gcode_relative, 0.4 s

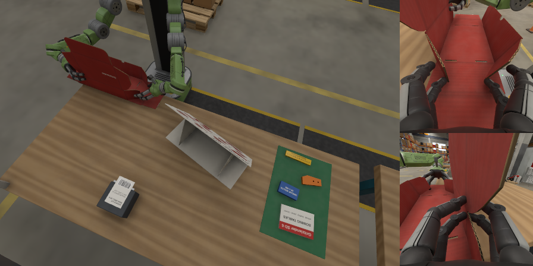R 666 -98 888, 30 95 -10, 95 -29 10, 0, tips 18 -5 145, 18 7 146, -18 9 143, -18 -6 146. L 590 217 836, 0 -87 -49, -100 0 0, 126, tips 19 80 140, 18 -67 147, -18 -48 151, -18 46 151. Base. Camera 1162 740 1716, -43 -12 -89, -36 93 4

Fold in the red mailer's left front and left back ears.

T1 G91 G1 X-0.3 Y-0.2 Z0.0 A-0.4 B0.0 C0.2 S0.0
T1 M100 (index) 0.0 0.9 0.0
T2 G91 G1 X0.3 Y-1.7 Z1.2 A1.7 B0.1 C0.0 S53.5
T2 M100 (thumb) 0.0 -31.2 5.8
T2 M100 (index) 0.0 26.9 -3.3
T2 M100 (middle) 0.0 19.9 -10.0
T2 M100 (ring) 0.0 -18.0 -9.8
